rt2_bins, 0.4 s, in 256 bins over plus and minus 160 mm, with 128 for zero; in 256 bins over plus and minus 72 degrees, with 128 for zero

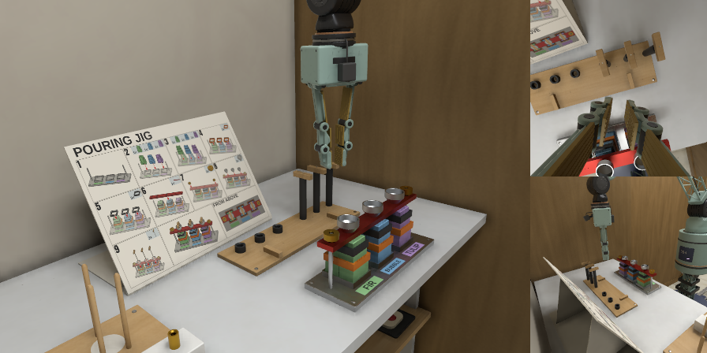R 849 -63 186, -2 0 -100, -40 -92 1, 24. Camera 323 697 456, 66 -68 -32, -72 -69 -3

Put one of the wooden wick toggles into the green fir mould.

0 180 133 120 128 128 163 220
